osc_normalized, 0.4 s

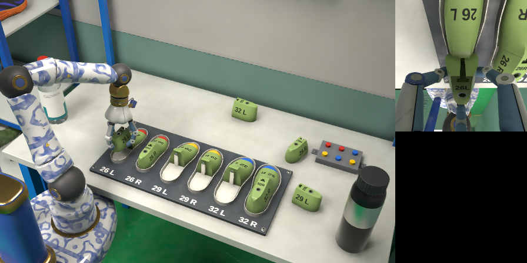R 313 -19 81, -24 0 -97, -50 -86 12, 52, tips 0 -34 146, 30 19 146, -29 16 146. Base. Camera -652 -771 1156, 69 32 -65, 42 -91 1

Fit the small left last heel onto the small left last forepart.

[-0.003, -0.002, -0.136, 0.002, 0.063, 0.008, 0.48, 0.000, 0.000, 0.000, 0.015, 0.003, 0.011, 0.000, 0.000, 0.000, 0.000, 0.000, 0.000]
